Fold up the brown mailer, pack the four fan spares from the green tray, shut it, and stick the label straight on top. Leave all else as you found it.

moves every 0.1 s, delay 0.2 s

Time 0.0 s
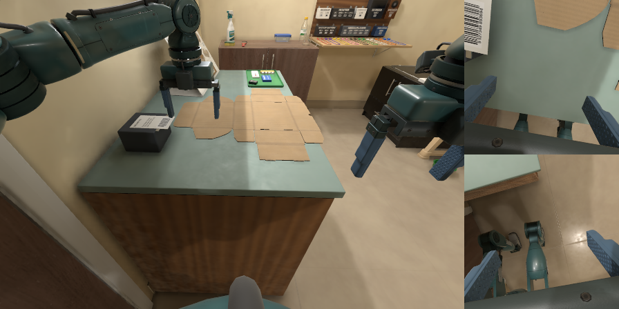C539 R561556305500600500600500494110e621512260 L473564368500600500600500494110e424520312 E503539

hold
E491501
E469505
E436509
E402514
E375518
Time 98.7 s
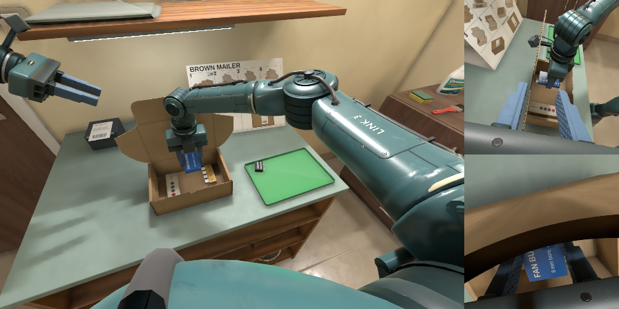C545 R465622358500600500595500530049e532545329 L419560358578557525530500405037e383538270 E482545

R498537500
R499529500
R500519501
R500512500500500500511
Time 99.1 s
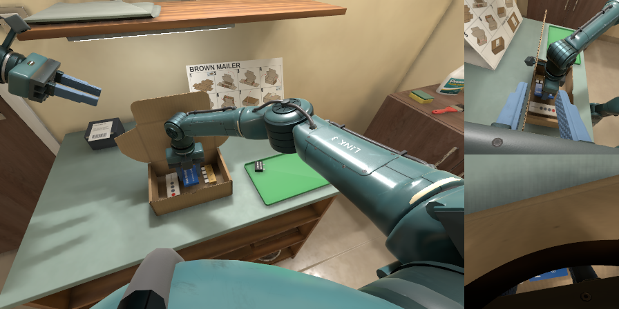C545 R462639358500600500595500530049e524558324 L419560358578557525530500405037e383538270 E482545

hold
R500501500
hold
hold
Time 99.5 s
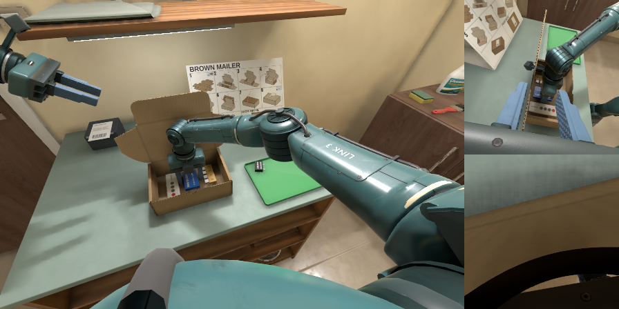C545 R462643358500600500595500530060e523560324 L419560358578557525530500405037e383538270 E482545

hold
R500491500
R500480499e506484507
R500464500
R503454500500500500495
R511453501
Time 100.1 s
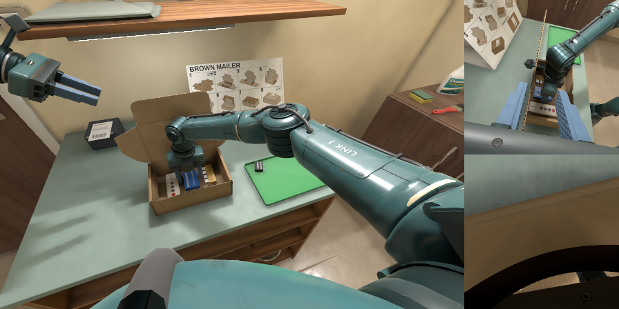C545 R462636358500600500595500530060e526553326 L419560358578557525530500405037e383537270 E482545

R522460503500500500493
R538474507e539480510
R553486510499500500496e550484508
R563494512e557489505
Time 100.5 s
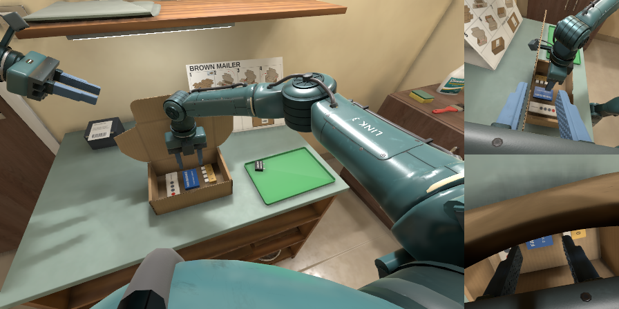C545 R467619358500600500595500530051e534545329 L419559358578557525530500405037e383537270 E482545

R565497512500501500500e557494500
R566501511500504499500e555496495
R563505510500510499500e550499492
R560512508499519500500e546503490
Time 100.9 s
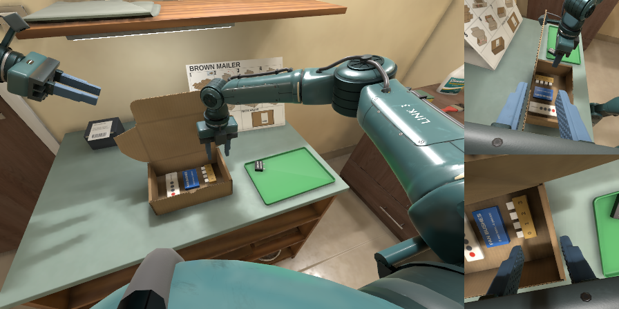C545 R491616363499600500596501529047e557540331 L419560358578557525530500405037e383537270 E482545

R553517505499526500500e538504489
R540517503499525500500
R527512502500519500500
R513506501500510499500
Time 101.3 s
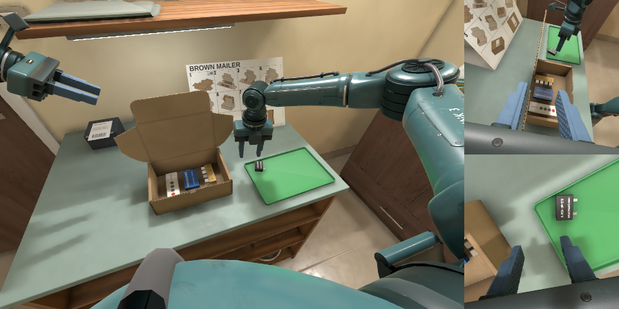C545 R516620366499600500600501505047e576540327 L419559358578557525530500405037e383537270 E482545

hold
hold
hold
R502508503500498500503
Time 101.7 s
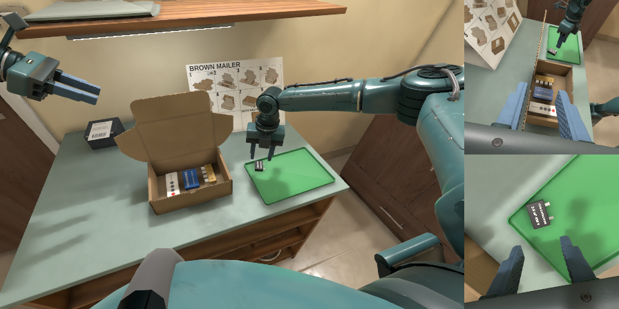C545 R524623366500600500599500486047e581542325 L419559358578557525530500405037e383537270 E482545

R503516506500497500505
R505526510500495500500
R505530512500495500500
R504530508500496500500
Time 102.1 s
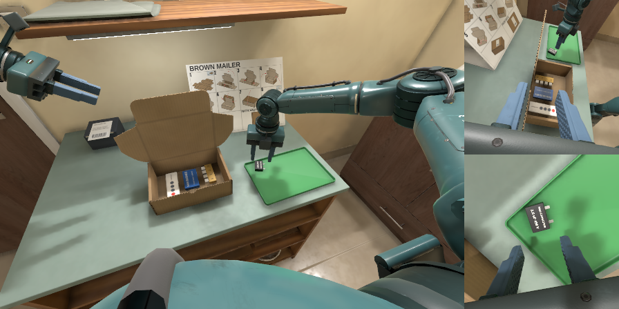C545 R524627368500600500599500490047e579545326 L419559358578557525530500405037e383537270 E482545

R502525504
R501519502e494507501
R501513501
R500506500
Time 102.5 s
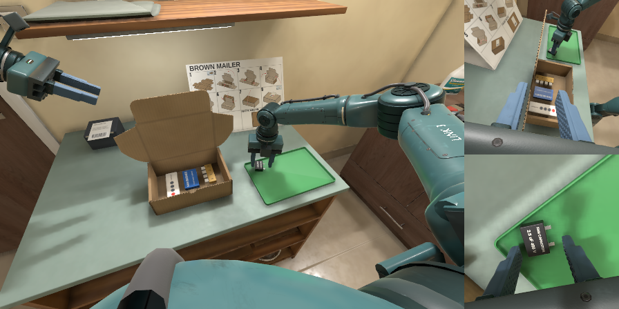C545 R526638371500600499600500494052e577550326 L419559358578557525530500405037e383537270 E482545

hold
hold
R500500500500500500466
hold
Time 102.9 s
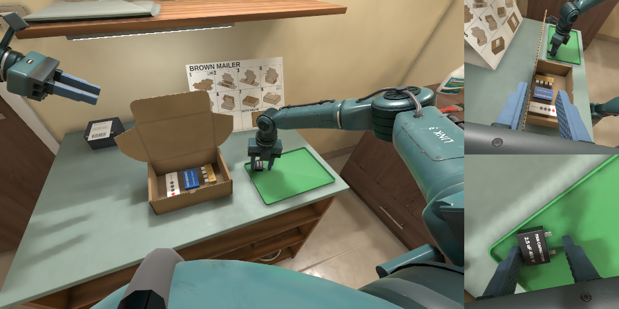C545 R526642371500600500600500494052e575551326 L419559358578557525530500405037e383537270 E482545

hold
hold
R500498500
R500490500
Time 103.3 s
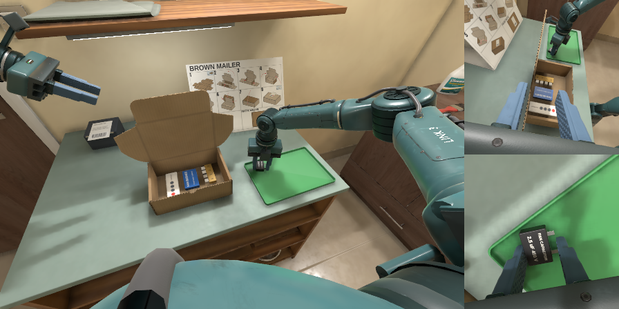C545 R526642371500600500600500494037e575551326 L419559358578557525530500405037e383537270 E482545

R500481500
R500477500
R500478500
R500486500
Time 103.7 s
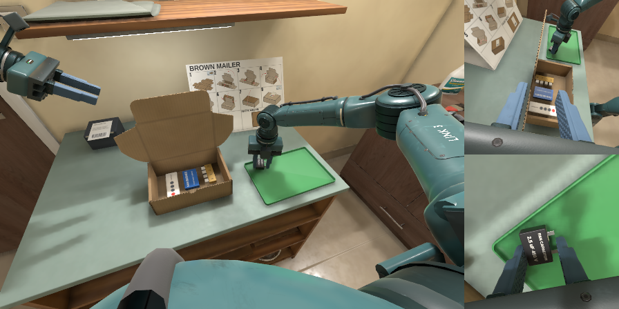C545 R526638371500600500600500494037e577549326 L419559358578557525530500405037e383537270 E482545

R500495500
hold
hold
R499491499500499500500
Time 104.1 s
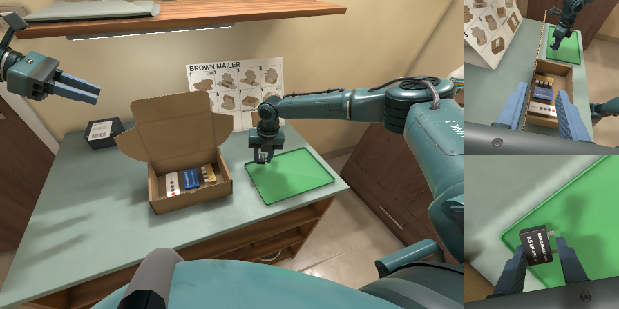C545 R526632371500600500600500494037e578547326 L419559358578557525530500405037e383537270 E482545

R496481497500497500500
R486471493500490500500e498484502
R474467488500483500500
R459470485500479500500
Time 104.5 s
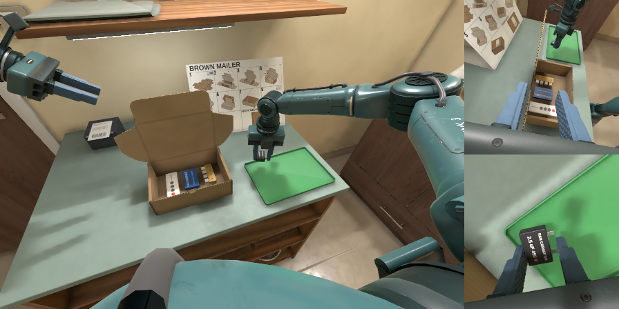C545 R525627370500600500600500498037e579545326 L419559358578557525530500405037e383537270 E482545

R449478483500479500500
R441487483500485500500e458493511
R438493485500493500500
R437497487500497500500
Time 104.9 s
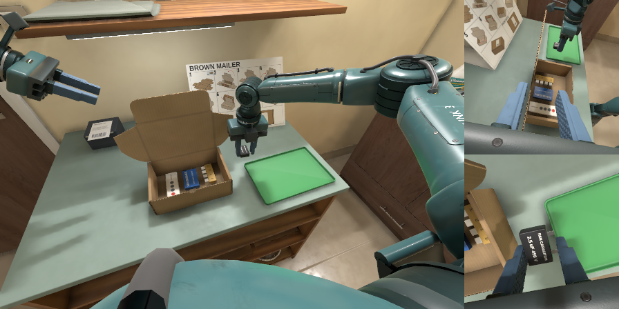C545 R507615364500600500596500527037e572539328 L419559358578557525530500405037e383537270 E482545

R437500487
R441504488
R446508489e451508495
R459518491e458512494
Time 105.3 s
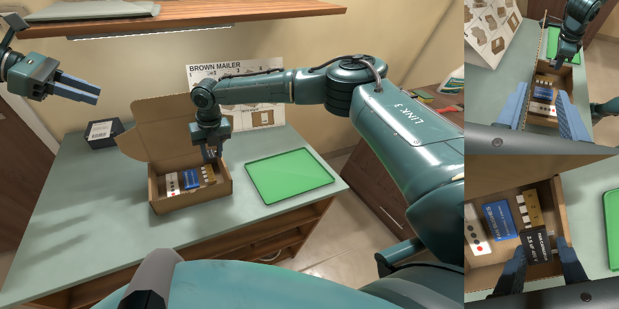C545 R480614358500600499595500531037e550540331 L419560358578557525530500405037e383537270 E482545

R473529494e471518493
R486537497e481522494
R493539499e486522494
R497534500
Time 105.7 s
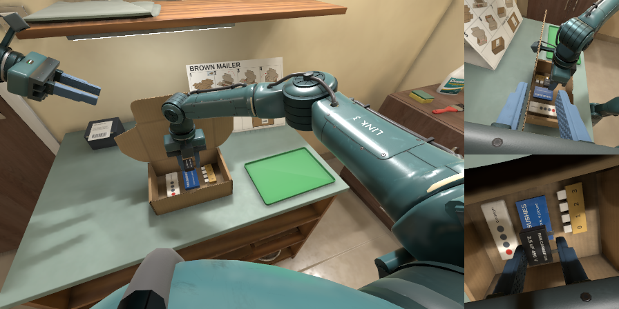C545 R464623355500600500595500531037e532546329 L419560358578557525530500405037e383537270 E482545

R498526500
R500517500
R500510500500501500511
R500504500
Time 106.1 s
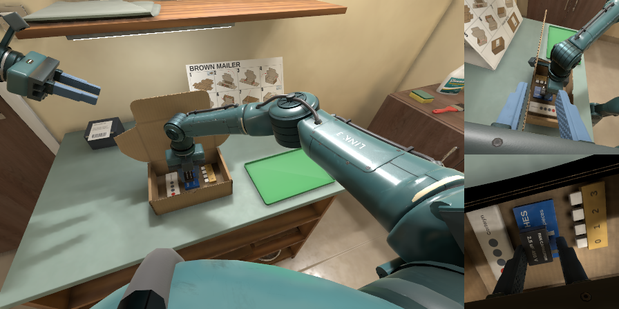C545 R463637355500600500595500531037e527554326 L419559358578557525530500405037e383537270 E482545

R500502500500500500500
hold
hold
hold
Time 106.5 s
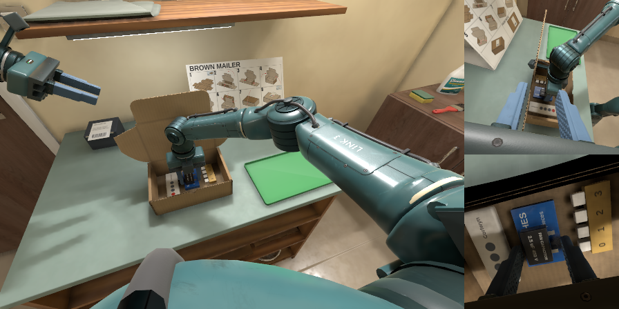C545 R463639355500600500595500530048e527556326 L419559358578557525530500405037e383537270 E482545

R500491500
R501480500
R501464500
R503453500500498500497e513470507
R512448503500493500500
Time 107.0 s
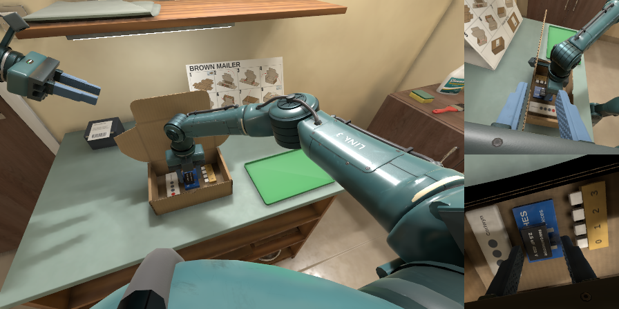C545 R463635355500600500595500530048e528554327 L419559358578557525530500405037e383537270 E482545

R523452506500487500497
R537457510500480500500
R548461514500474500500
R553464516500471499500e548479501
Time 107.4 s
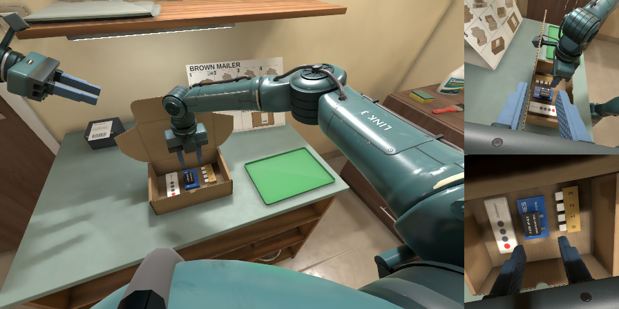C545 R470612357499600501590500543042e542539331 L419560358578557525530500405037e383537270 E482545

R553464517500469500500e548480497
R547467519501468503500e544486495
R537473522502466508497e539495494
R522478526504463514500e533505494
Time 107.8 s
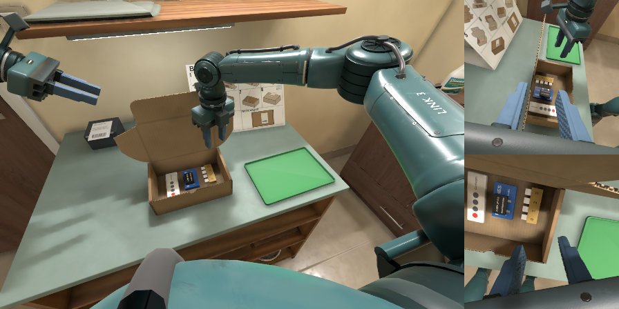C545 R489598362499600500569501573042e557533331 L419560358578557525530500405037e383537270 E482545

R510483530504461520500e522511496 L501501501
R503487532504460523500 L506506503
R499491531504462524500 L514512506
R495501524504468520500 L525519510
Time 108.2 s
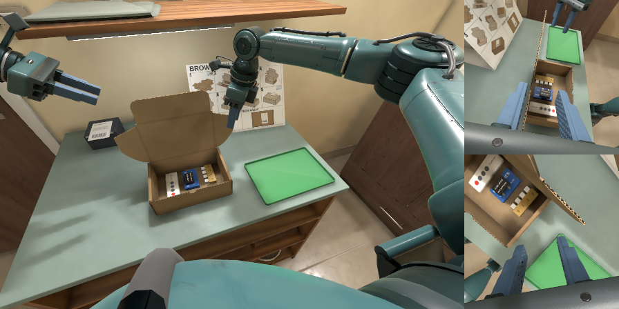C545 R499589373479598498522506597039e571534328 L419560358578557525530500405037e383537270 E482545

R490512515503476514497 L532523512500499500500
R485521506502486508500 L532524512
R485524500501494504500 L527521510
R489519497501499501500 L520515507500500500500
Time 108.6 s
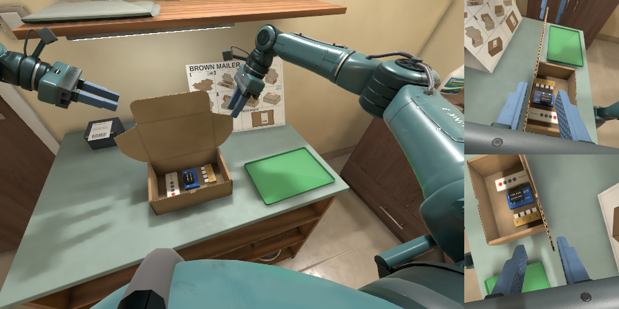C545 R498588383455588486474502597036e567542330 L428567361578557525531500405037e386541273 E482545

R494512498501500500464 L513509504500500500463
R497505499
L501501500
hold
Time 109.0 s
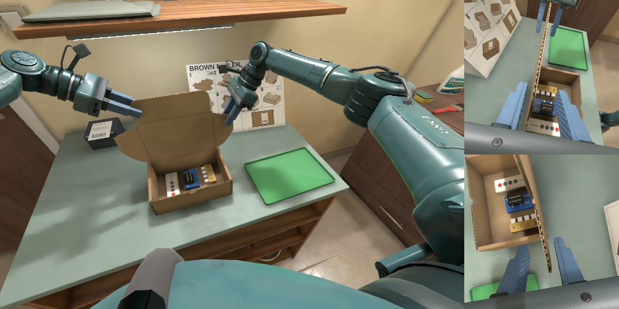C545 R493596382452586484469500595028e563546330 L437574365578557525531500405036e389545276 E482545

R500500500
hold
hold
hold
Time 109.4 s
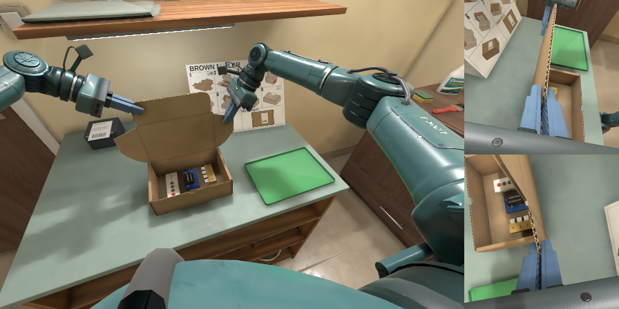C545 R492597382452587484469500595003e563547330 L438574365578557526531500405003e389545276 E482545

L501500498504501501500
L502501496510501503500e488500488
L502502493518501506500e480502479
L503503491524500508500e476506472
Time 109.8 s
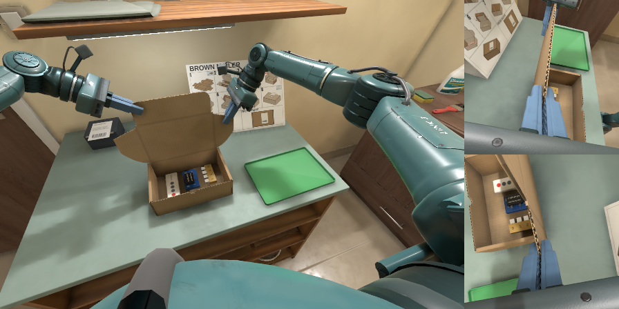C545 R492597382452587484469500595003e563547330 L438574364577557528531505405002e387545273 E482545

L503505490528500509500e476510468
L503506490530501510500e479511468
L503507490531501510500
L502509491532501510500
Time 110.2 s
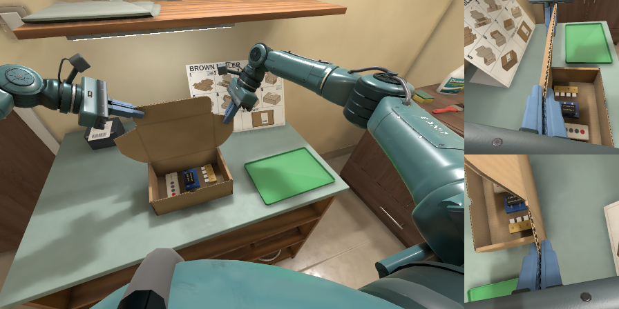C545 R493597382452587485469499595003e563547330 L439574361571554546530536411002e379547264 E482545

L502510492532501510500
L502510493531501510500
L501510495528501509500
L501509496525501508500
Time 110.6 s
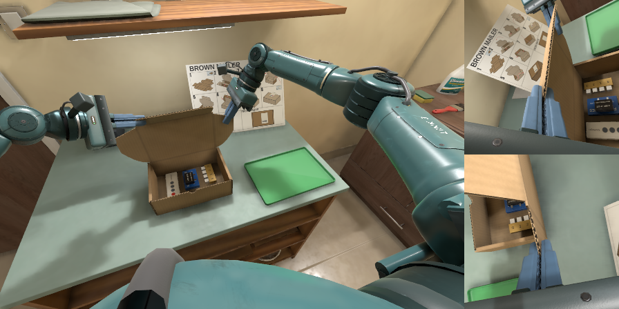C545 R493597382452587485469499595003e563547330 L440577357564538567521575438002e373554253 E482545

L500506498517500505500
L500502500505500501500
L500497503491500497500e497483507
L499494504481500493500
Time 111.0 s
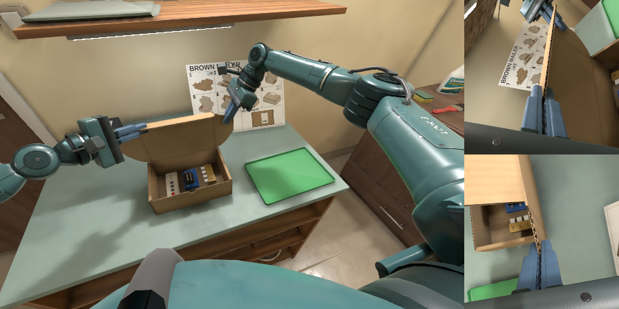C545 R492597382452587485469499595003e563547330 L441581355561520577510594467002e373566246 E482545

L498492505475500492500e499469516
L498492505474500492500e502473517
L499494504480500493500
L499496503485500495528
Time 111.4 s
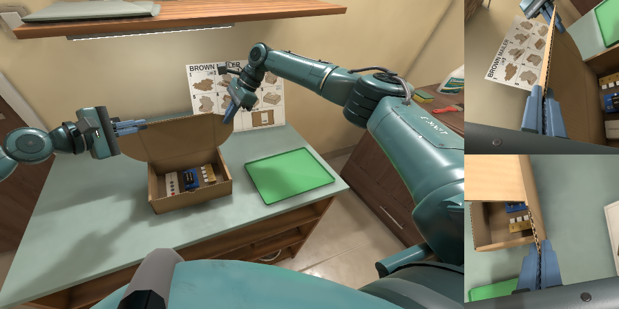C545 R493597382452587485469500595003e563547330 L440578357564535568518579442002e373553253 E482545

L499496503485500495500
L498495504484500494530
L494492500489500496500
L488491493494500499515
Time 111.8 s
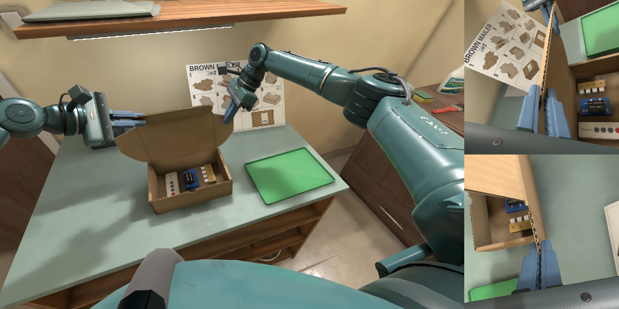C545 R493597382452586485469500595003e563547330 L440576358567545559524563426013e374550257 E482545

R500500499 L478491489493499501500
L472494488488498503500e494484491
L469504494480496506500e501478505
Re500496500 L469516501473495510503e512477521
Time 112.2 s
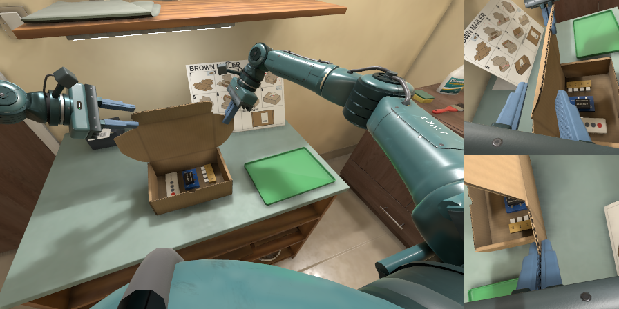C545 R493597382452586485469500595003e563547330 L435573356568551553526551418037e374547256 E482545

L471525506469494512500
L475529508469494512500
L487532508475496509500
L498533508484497507496
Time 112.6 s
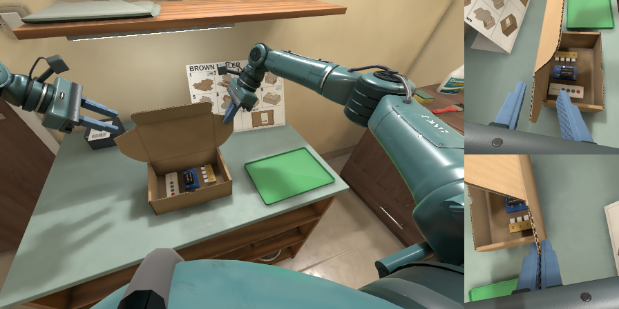C545 R492597382452587484469500595003e563546330 L422578356557575534528522406040e378539263 E482545

L507532506492498504500
L510526505
L509518503
L506510502
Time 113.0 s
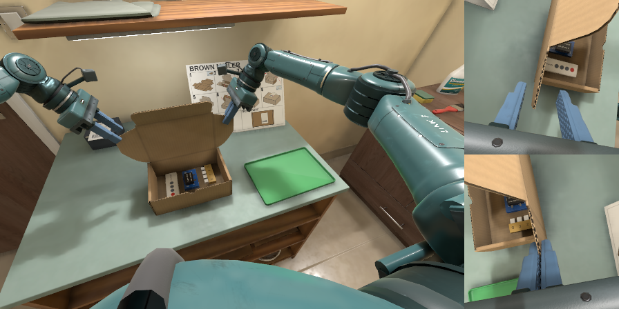C545 R492597382452586484469500595003e563546330 L419591358548586515531500405040e388540275 E482545

L503505501500500500464
hold
hold
hold
